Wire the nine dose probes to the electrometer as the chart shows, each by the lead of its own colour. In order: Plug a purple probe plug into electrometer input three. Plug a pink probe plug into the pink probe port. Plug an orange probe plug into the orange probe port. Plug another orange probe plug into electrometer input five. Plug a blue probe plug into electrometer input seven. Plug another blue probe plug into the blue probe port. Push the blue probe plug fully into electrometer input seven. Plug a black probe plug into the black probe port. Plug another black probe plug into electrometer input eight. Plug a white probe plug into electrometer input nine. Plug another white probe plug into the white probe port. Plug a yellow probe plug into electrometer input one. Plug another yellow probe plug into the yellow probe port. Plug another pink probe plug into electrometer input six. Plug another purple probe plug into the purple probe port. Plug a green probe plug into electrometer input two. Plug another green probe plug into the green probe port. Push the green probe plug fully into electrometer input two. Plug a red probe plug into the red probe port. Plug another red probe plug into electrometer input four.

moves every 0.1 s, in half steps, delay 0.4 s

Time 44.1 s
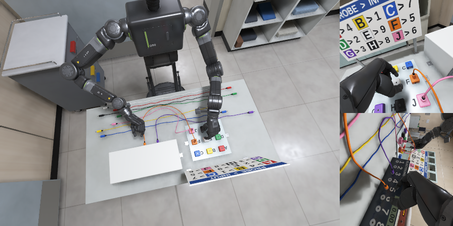C569 R439725304493554416600500492014t516527625i515567625m507544569r490540562l479539556e356669380 L542724305474596488466503594012t516473624i516434625m506457570r490460563l479461557e562707406

R443490507500538500500m499500502 L536490542509504465500
R444494505500538502500m499500502 L536494544512504464500m500499502
R442494502500538502500 L534496544512504464500
R443496500500538500500m500500502 L532498543511504466500
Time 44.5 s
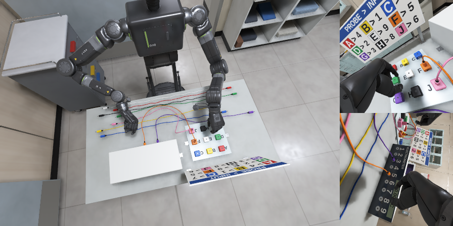C569 R426721307471555421594500465014t515527625i515567625m507544571r490540566l478539558e352667385 L551720313500600496470504595012t515473624i516434625m506457572r490460566l479461559e569703407

R443498500500536500500 L533502546511504466500
R441500498500536502500 L533504546512504464500e529488518
R439502497500538502500 L533506546512504464500
R440504495500538500500 L535508546510504463500
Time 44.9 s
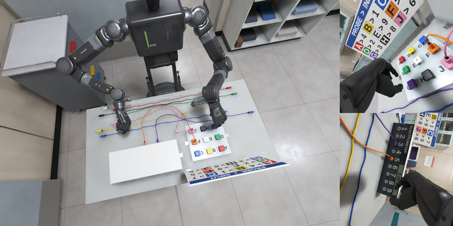C569 R413720308450555433580500440014t515527625i515567625m506544573r490540566l478539559e351667387 L560719322527596503473504596013t515473624i516434625m506456574r490460566l479461559e574701409

R440504495500538500500 L535510548509502465500
R438506495500538500500e506500491 L534514550511502466500
R438510493500536502500 L532518550511504466500
R439512491500534502500 L533522548511504466500
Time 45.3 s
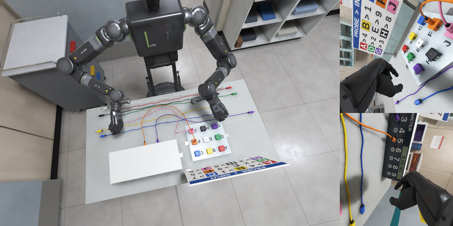C569 R401721308435555446564500423014t515527625i515567625m506544574r490540566l478539559e351668387 L567719331549587508477504597013t515473624i516434625m506456574r490460566l479461559e580699414

R446516493500530500500 L528524541508502471500
R456518495500526500500 L522524533507502477500
R472518496500518500500 L514524521505502485500
R484516499 L509522514504500491500
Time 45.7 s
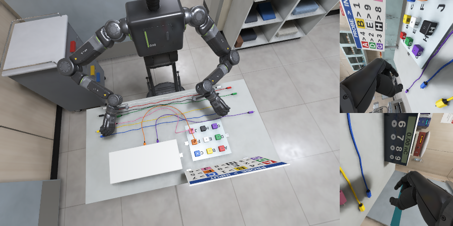C569 R385723308422554469537500407014t515527625i515567625m506544574r490540566l478539559e351668386 L576722343572568513481502598013t515473624i516434625m506456574r490460566l479461559e585698420

R494510501500502500500 L505512507501500496500
hold
L502500500500500500500
hold
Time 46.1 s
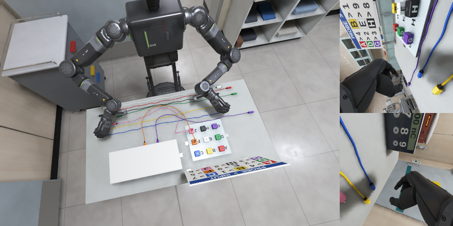C569 R376727307418555482521500402014t515527625i515567625m506544574r490540566l478539559e353671385 L580727349582556515482500598013t515473624i516434625m506456574r490460566l479461559e587698425

hold
hold
hold
R500496498
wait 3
